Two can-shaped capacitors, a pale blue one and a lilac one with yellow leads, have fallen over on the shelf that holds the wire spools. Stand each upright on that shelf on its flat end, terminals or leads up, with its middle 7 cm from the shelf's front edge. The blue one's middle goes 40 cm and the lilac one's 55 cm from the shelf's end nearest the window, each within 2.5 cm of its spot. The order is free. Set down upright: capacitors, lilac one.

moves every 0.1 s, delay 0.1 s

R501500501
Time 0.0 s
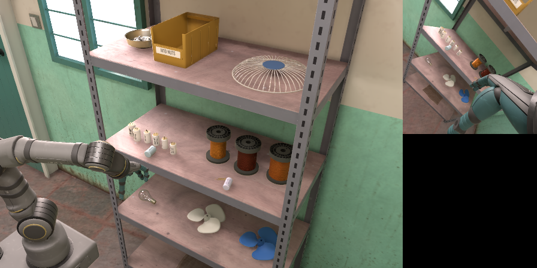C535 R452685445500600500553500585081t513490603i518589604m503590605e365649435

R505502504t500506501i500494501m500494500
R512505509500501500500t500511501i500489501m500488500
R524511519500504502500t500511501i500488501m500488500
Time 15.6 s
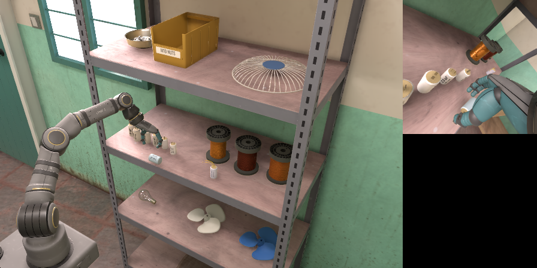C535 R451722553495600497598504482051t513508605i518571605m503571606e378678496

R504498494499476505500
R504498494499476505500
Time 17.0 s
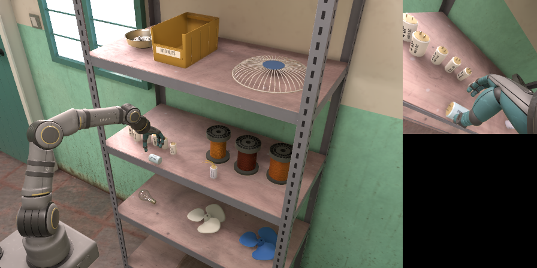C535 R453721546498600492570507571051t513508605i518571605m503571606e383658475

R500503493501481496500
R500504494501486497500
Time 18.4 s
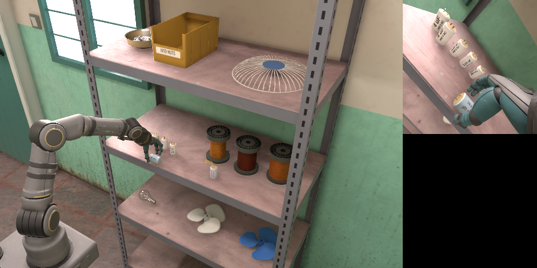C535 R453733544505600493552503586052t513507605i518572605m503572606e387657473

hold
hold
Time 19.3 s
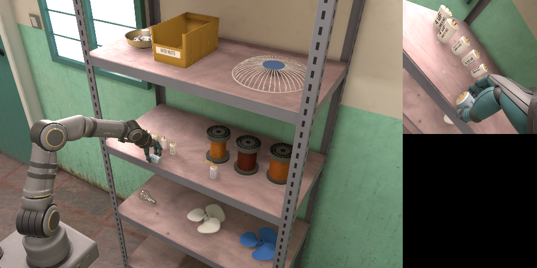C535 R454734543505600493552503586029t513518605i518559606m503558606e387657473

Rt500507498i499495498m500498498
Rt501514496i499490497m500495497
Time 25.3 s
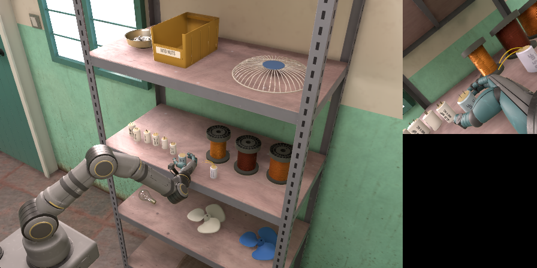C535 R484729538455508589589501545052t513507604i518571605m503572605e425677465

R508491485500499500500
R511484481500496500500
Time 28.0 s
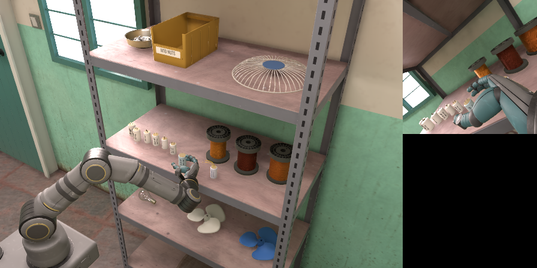C535 R484712509438508578578500562052t513507604i518572605m503572605e425671453

hold
hold
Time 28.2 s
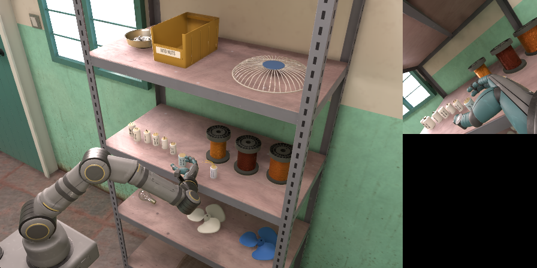C535 R484712509438508578578500563052t513507604i518572605m503572605e425671453

hold
hold
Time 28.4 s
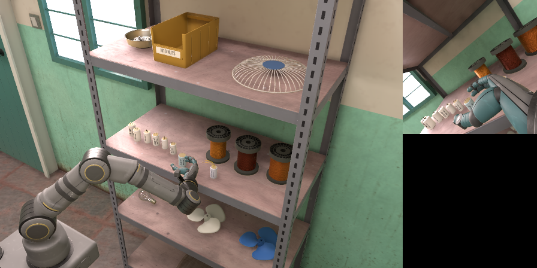C535 R484712509438508578578500563052t513507604i518572605m503572605e425671453

hold
hold
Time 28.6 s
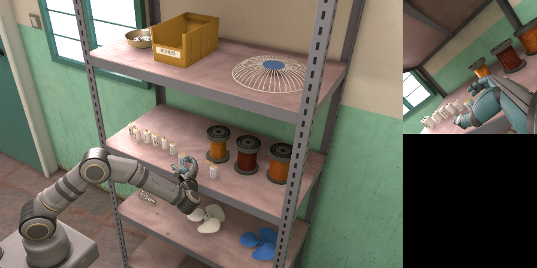C535 R484712509438508578578500563052t513507604i518572605m503572605e425671453

hold
hold
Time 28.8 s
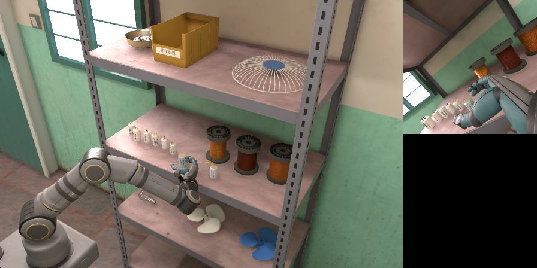C535 R484712509438508578578500563052t513507604i518572605m503572605e425671453

hold
hold
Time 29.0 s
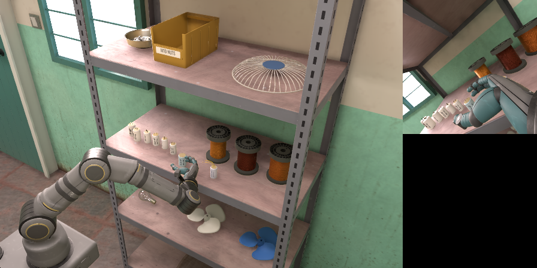C535 R484712509438508578578500563052t513507604i518572605m503572605e425671453

done
